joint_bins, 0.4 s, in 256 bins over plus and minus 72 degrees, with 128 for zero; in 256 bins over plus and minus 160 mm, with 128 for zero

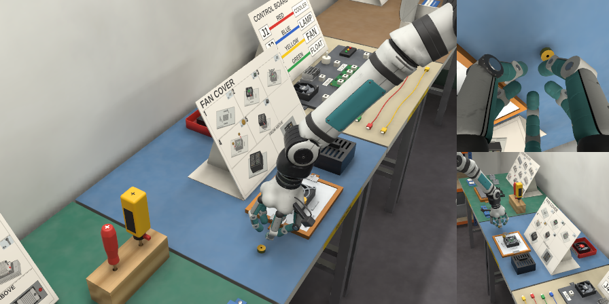R joints -52 45 97 -2 26 25, 442 484 59, 15 16 -98, 86 47 21, 32, tips 0 -24 146, 23 -8 147, 14 20 147, -14 19 146, -23 -8 146. Torso joints 707. Base. Camera -206 1064 922, 66 -46 -59, -58 -81 -1

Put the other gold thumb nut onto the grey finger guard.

125 143 98 131 163 78 53 128 128 128 128 128 128 128 128 128 128 128 128 128 128 128 128 128 128 128
